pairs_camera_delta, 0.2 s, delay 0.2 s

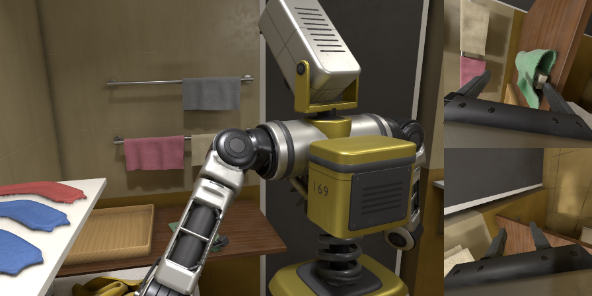R 275 180 1169, -19 59 79, 26 80 -54, 48. L -76 275 1007, 1 -3 100, 3 100 3, 110. Base. Camera 571, -3 -97 -23

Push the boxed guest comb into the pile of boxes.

L: position x=+0 y=-2 z=+10 | base forward=+0 left=+0 turn_left=+0.0
